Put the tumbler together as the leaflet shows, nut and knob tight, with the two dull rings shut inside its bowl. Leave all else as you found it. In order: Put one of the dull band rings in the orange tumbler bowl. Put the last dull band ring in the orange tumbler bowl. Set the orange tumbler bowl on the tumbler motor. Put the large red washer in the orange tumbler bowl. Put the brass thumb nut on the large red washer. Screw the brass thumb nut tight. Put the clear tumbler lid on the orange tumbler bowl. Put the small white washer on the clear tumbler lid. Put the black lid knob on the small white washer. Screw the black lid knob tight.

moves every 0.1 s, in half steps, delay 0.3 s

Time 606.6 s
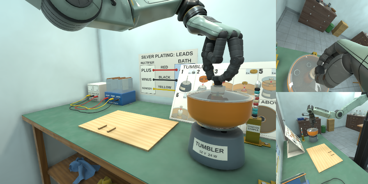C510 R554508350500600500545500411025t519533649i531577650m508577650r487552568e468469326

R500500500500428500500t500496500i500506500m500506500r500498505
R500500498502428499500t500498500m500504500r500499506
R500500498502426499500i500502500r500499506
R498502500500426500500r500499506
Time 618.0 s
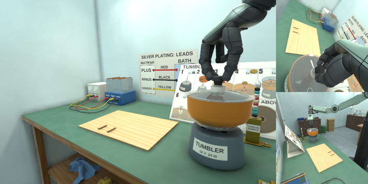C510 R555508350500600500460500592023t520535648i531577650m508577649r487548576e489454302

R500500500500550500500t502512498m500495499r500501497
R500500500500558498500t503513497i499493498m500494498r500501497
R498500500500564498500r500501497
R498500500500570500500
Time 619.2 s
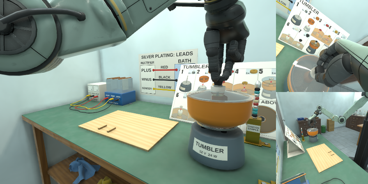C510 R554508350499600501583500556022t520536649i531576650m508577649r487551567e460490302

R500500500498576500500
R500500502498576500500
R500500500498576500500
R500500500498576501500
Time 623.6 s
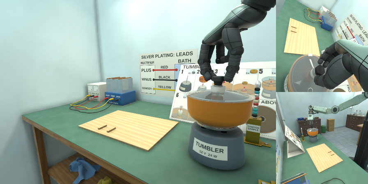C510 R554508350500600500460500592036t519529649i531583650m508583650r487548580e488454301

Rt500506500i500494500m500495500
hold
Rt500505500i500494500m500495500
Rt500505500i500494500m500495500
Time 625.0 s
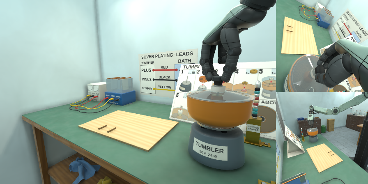C510 R554508350500600500478500598022t519535648i531576650m508577650r487548575e483465299

R500500500500570500500
R500500500500574500500r500501497
R498500501500574498500
R498500501500574498500
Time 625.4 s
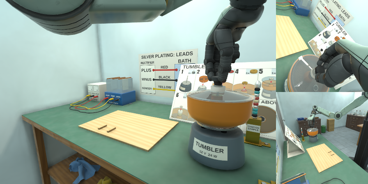C510 R554508350500600500524500597022t519536649i531576650m508577650r487549571e472480298

R500500502500574500500i499492498m500494498r500502498
R500500502498572500500
R500500502498572500500
R500500502498574500500
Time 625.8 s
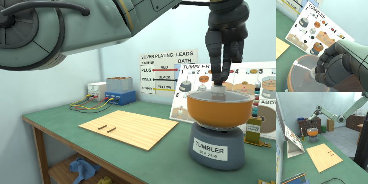C510 R554508350500600501573500568022t519536648i531576650m508577650r487550568e462489300

R500500502498574501500
R500500502498574501500
R500500500498574500500
R500500500498576500500
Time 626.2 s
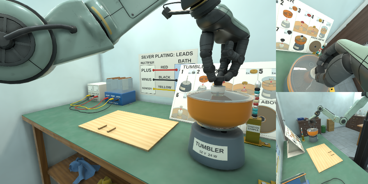C510 R554508350500600501598500517022t519536649i532576650m508577650r487552567e457490307

R500500502498576501500
R500498502498576501500
R500498500500576502500t504513497
R500498500500570502500
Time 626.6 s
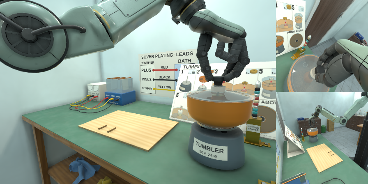C510 R554508350500600501592500460022t519535649i532576650m508577650r487552567e459484317

R500498500498564500500
R500498502498552500500
R500498500500528502500
hold
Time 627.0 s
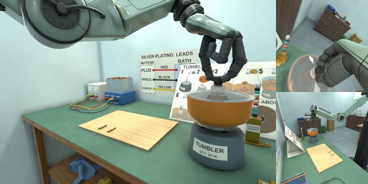C510 R554508350500600500557500418022t520535649i532576650m508577650r487552567e467471326

R500498500
hold
Rt502508498i498495499m500497499
R500498500500498500500t500502500i500499500m500499500
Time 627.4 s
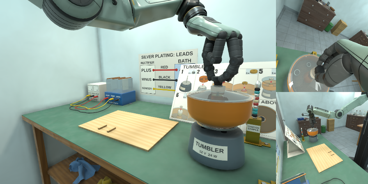C510 R554508350500600500540500408022t520535649i532576650m508577650r487552567e469466328

R500498500500494500500t500499500i500501500m500501500
R500500500500484500500
R500500500500470498500t500499500i500501500m500501500
R498500500500452498500i500501500m500501500
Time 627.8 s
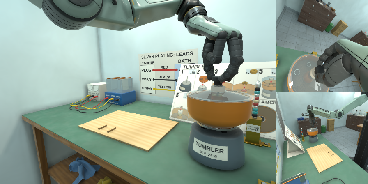C510 R554508350500600500542500409024t520534649i532577651m508577650r487552567e469467327

R498502500500436500500t500496500i500504500m500504500
R498502500500428500500t500495500i500507500m500507500r500498505
R499502498500428500500t500496500i499505500r500497507
R500502498500428500500m500502500r500497509
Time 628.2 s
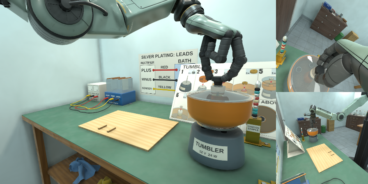C510 R554508351500600500571500430027t520533649i532579651m508579650r487552567e463478322

R500500498502428500500m500499500r500499507
R500500498502428500500r500500505
R500500500502430500500i500500499r500500503
R500502498502430500500
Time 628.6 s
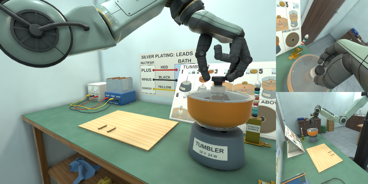C510 R554508350500600499598500479036t520529649i531584651m508584650r487549576e457488313

R500500498502430500500
R500502498502430500500r500500501
R502500499502432500500
R502500499501432502500
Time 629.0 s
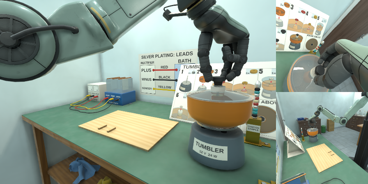C510 R554508350500600499594500533036t520529649i531583650m508583650r487549579e458491304

R500500500501430502500
R500502500501430502500
R500500500501430502500
R500500498501428502500
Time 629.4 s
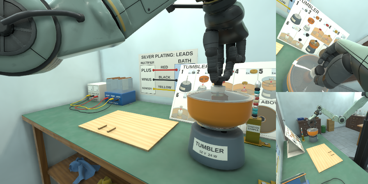C510 R554508350501600499564500577036t520529649i531584650m508583650r487549580e465487299

R500500498501430502500
R500498500501434502500
R500498500501438502500
R500498498500446502500
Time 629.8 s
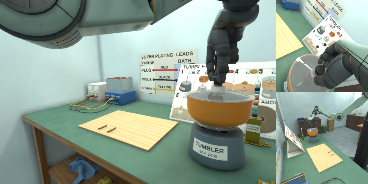C510 R554508350501600500514500599036t520529649i531584650m508583650r487549580e476476298

R500498500500454500500
R500498500500462500500
R500498500500478500500
hold
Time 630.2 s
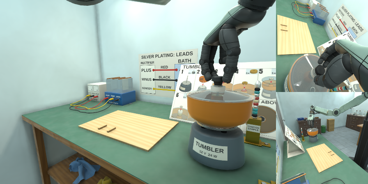C510 R554508350500600500471500596036t520529649i531584650m508583650r487549580e486461300

R500500500
hold
Rt500503500i500499500m500498500
Rt500506500i500496500m500495500
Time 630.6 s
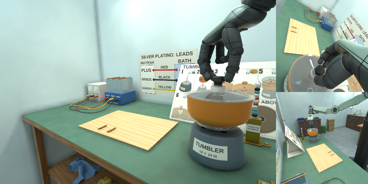C510 R555508350500600500462500593036t520529649i531584650m508583650r487549580e488456301

Rt500506500m500495500
Rt500506500i500496500m500495500
Rt500502500i500496500m500495500
Rt500500499i500496500m500498500
Ri500495500m500500499
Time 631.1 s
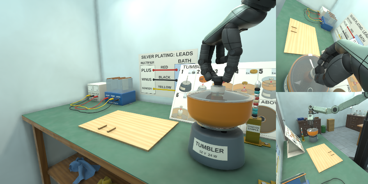C510 R555508350500600500462500593026t520534649i531580650m508578650r487549580e488456301

Rt500506499i500499500m500497499
Rt501512498i499499499m500495498r500500497
Rt501513498i499498499r500500496
R500500500500502500500
R500500502500518500500t501510497i500496499m499495498r500500496
R498500501500536500500
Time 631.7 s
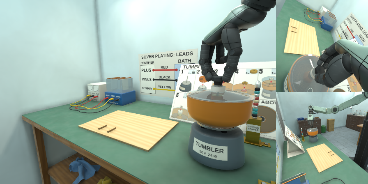C510 R555508350500600500462500593023t520535649i531578650m508577650r487549578e488456301

R498500501500546500500t501511497i499495499m499494498r500500497
R500500500500552500500t502512497r500501497
R500500500500558500500t502514497i499495499m500493498r500501497
R500500502500564500500r500501497
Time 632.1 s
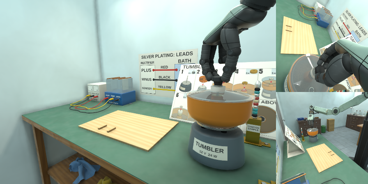C510 R554508350500600500480500598023t519536649i531577650m508577650r487549574e482466299

R500500502500566500500r500501497
R500500502500566500500i499495498
R500500502500566498500
R500500502500568498500r499501498
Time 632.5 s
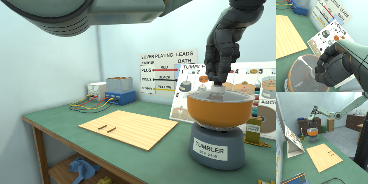C510 R554508350500600500526500597022t519536649i531577650m508576650r487550570e472480298

R500500502500560500500
R500500502498536500500
hold
Rt505514496
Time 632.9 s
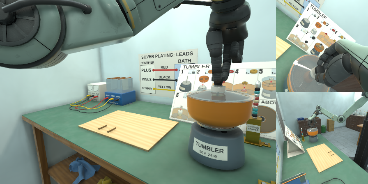C510 R554508350500600501570500571022t518536649i531577649m508577650r486551568e463488300

hold
hold
hold
hold
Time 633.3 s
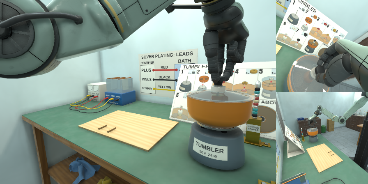C510 R554508350500600500577500564022t517536649i531577649m508577650r486551567e462489300

R501502502
hold
hold
R500502502500520500500t506517495i499494499m500492497r500500501
R500502502500540500500t507526491i498490497m500488495
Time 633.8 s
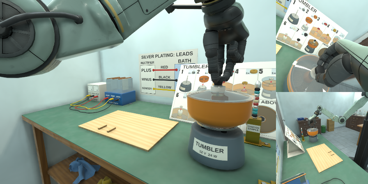C510 R554508350500600500577500564022t518535649i531576649m508576650r486551567e462489300

R500502502500546500500t507529490i498488496m499487494
R500502502500548500500t507529490
R501500502500548500500
R501500502500548500500t508529490m500487495
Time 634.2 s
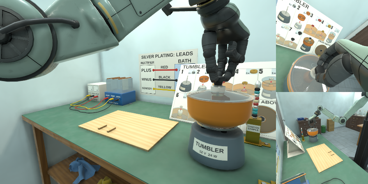C510 R554508350500600500589500545021t518536648i531576649m508576650r486551568e459490303

R501500502498548500500
R501500502498548500500
R501500502500550500500
R501500502500550500500
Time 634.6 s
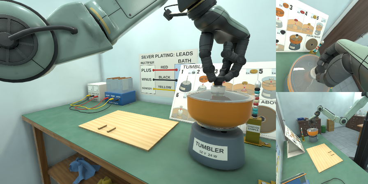C510 R554508350500600501599500510020t517536648i531576649m508576649r486551568e457490307

R501500502498550500500t512529490
R500500502498550500500
R500500500500550500500
R500500500500548500500
